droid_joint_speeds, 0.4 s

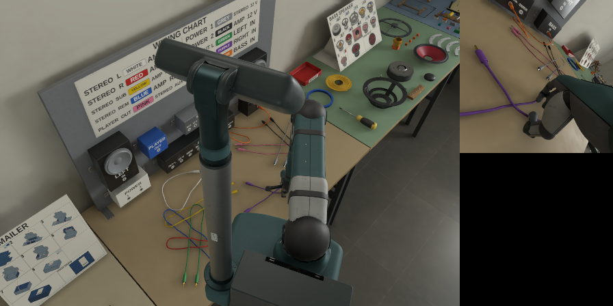R joints -14 70 112 -39 0, 512 132 1, 0 0 -100, 97 25 0, 15, tips 18 26 106, 18 68 108, 6 43 74. Torso joints 803. Base. Camera -412 12 1326, 60 23 -77, 36 -93 0

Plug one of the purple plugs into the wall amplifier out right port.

[0.00, -0.20, 0.14, 0.05, 0.00, 0.84, 0.000, 0.000, 0.000, 0.000, 0.000, 0.000, 0.000, 0.000, 0.000, 0.000, 0.000, 0.000, 0.000]
